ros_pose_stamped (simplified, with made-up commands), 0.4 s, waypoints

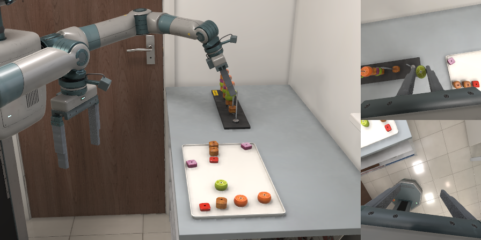R 486 -191 1075, 0 0 -100, 0 -100 0, 128. L 636 604 994, 36 19 -91, 46 -89 0, 34. Base. Camera 1161 -1058 1644, -37 83 -41, 91 41 0
right_pose: {position: {x: 0.4859, y: -0.1905, z: 1.0752}, orientation: {x: 1.000, y: 0.000, z: -0.001, w: 0.000}}
right_gripper: {position: 0.1280}
left_pose: {position: {x: 0.6357, y: 0.6044, z: 0.9945}, orientation: {x: -0.950, y: -0.233, z: -0.202, w: 0.048}}
left_gripper: {position: 0.0343}
base: {forward: 0.0000, left: 0.0000, turn_left: 0.000}

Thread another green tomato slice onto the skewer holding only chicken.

right_pose: {position: {x: 0.4859, y: -0.1904, z: 1.0753}, orientation: {x: 1.000, y: 0.000, z: -0.001, w: 0.000}}
left_pose: {position: {x: 0.6012, y: 0.7430, z: 1.0052}, orientation: {x: -0.950, y: -0.234, z: -0.202, w: 0.051}}
left_gripper: {position: 0.0327}
